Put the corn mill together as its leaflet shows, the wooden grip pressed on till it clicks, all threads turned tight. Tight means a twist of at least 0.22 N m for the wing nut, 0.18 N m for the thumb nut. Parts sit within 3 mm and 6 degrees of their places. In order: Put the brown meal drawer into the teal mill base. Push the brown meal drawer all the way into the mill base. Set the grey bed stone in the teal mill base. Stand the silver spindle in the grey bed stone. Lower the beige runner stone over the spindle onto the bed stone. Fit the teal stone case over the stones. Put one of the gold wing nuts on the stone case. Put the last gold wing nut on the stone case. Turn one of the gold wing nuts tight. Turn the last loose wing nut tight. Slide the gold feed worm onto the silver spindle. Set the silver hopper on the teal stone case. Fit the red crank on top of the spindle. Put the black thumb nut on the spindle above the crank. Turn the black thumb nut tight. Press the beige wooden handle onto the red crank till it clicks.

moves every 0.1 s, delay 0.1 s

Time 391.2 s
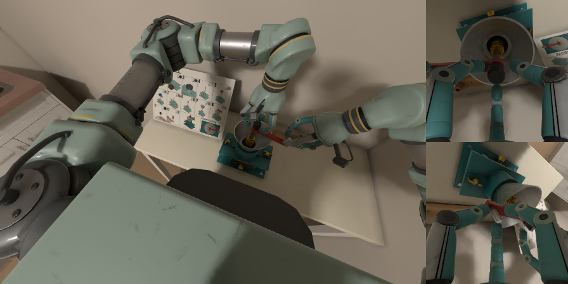C558 R565599310452585523423447536023t500481647i517510646m483510646e630585249 L540596325500600500400500510036t500525647i522487647m477487646e473544343

Ri496498500m504498500 Lt500495500i496503500m509505500
Rt500499500i496498500m504498500 Lm501500499
Ri496498500 L499499499t500493496i491505495m508504496
Ri496498500m504498500 Lt500487494i484509491m514508492
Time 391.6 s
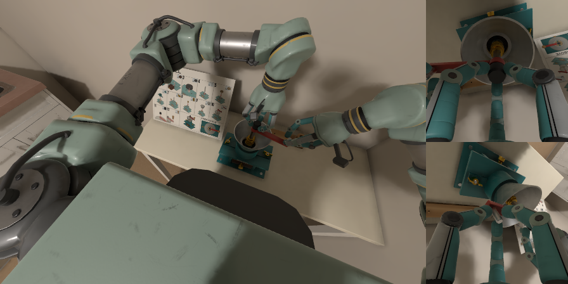C558 R565599310452585523423447536016t500483647i514508646m487508646e630585249 L540596325500600500400500510024t500520647i518490647m483490647e473544343

Ri496498500m504498500
Ri496498500m504498500 Lt500489495i486509492
Rt500501499i499499499m501499499 Lm513508493
Rt500508497i492495495m508495495
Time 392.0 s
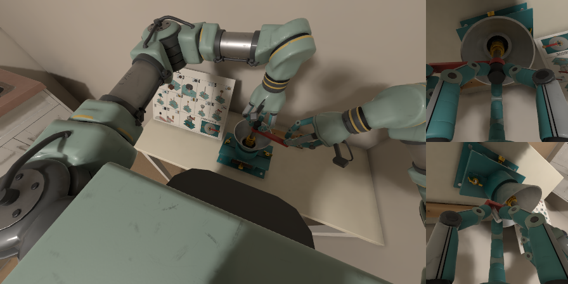C558 R565599311452585523423447536012t500482647i510506647m490506647e630585249 L540596325500600500400500510021t500518646i516490646m484490646e473544343

Rt500513494i485491490m516491490
Rt500515492i481489486m520489486
R499499499t500512494i481490487
Lt500489495i485510492m513509493
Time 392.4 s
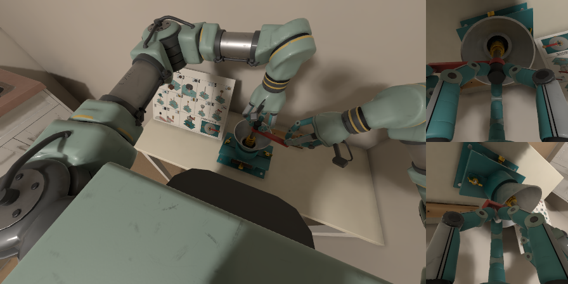C558 R565599311452585523423447536005t500488644i509505645m491504646e630585249 L541596325500600500400500510021t500518646i516490646m484490646e473544343

Rt500510495 L497498500t500487494i483511491m515510491
L496498500
L495498501t500486493i483512489m516511490
R499497501 L495498501t500485493i480514488m518512489
R500496503500499500500 L494498501m518513489
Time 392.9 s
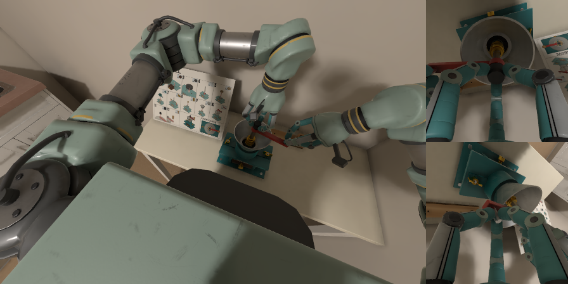C558 R565599311452585523423447536005t500488644i509505646m491505646e629585249 L540596325500600500401500510021t500517646i516489646m484489646e472544343

R500494506500498500500 L495498501
R501493509500496500500 Li481514488
R501493510500496500500 L496498500500500500500
R500493510500496500500 L497498500
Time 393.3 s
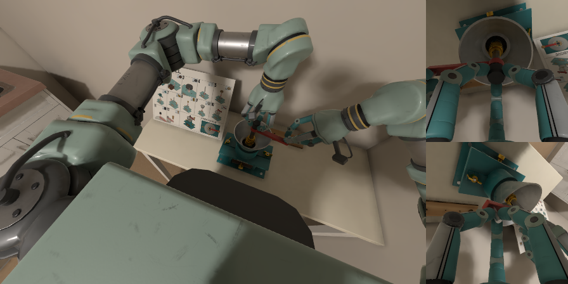C558 R565598313451585521422447534005t500488644i509505646m491505646e629583252 L539596326500600500400500510021t500517646i516489646m484490646e471544343

R499494507
R499495504
Lt500490495i488511493m513508493
hold
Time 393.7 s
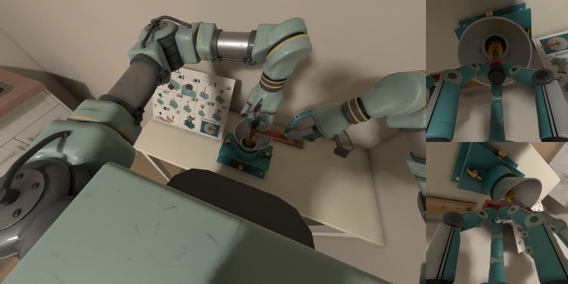C558 R566597315451585520421447532005t500488644i509504646m492505646e629582253 L539596326500600500400500510021t500517647i516490646m484490646e471544343

hold
Ri480491487m519490487
hold
hold
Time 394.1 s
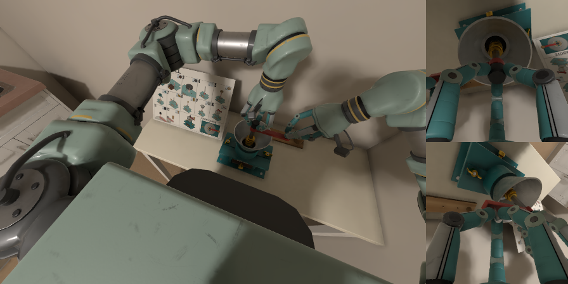C558 R566597315451585520421447532005t500488644i509505646m492505646e629582254 L539596326500600500400500510021t500518647i516490646m483491646e471544343

hold
L498497499500514500500
L498497499500530500500
L498498499500549500500
L498498499500563499500
L498498499500571500500
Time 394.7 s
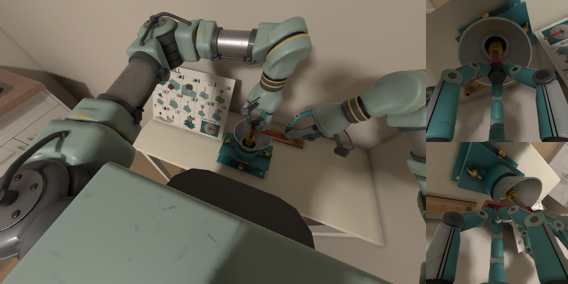C558 R566597315451585520421447532005t500488644i509505646m492505646e629582254 L539596326500600500410500543021t500518647i516490646m483491646e471541343

L498498499500575500500
Ri479492486m519490486 L498498499500576500500
L498498499500577500500t500487493i486511492m515509492
L498498499500577500500t500486493i485512491m515509491
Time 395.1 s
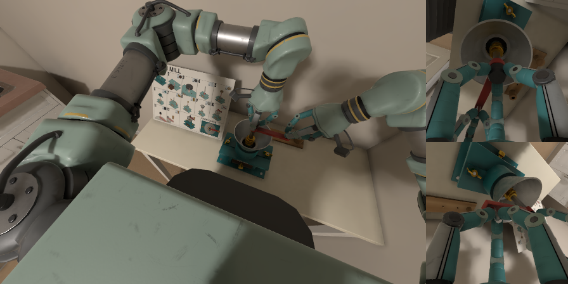C558 R566597315451585520421447532005t500488644i509505646m492505646e629582254 L539596326500600500461500592021t500518647i516490646m483491646e471536343

L498498499500577500500t500484492i483513490m517510490
Rt500509496 L498498499500577499500t500483492i483514489m518510489
L498498499500577499500m518510490
L498498499500577500500
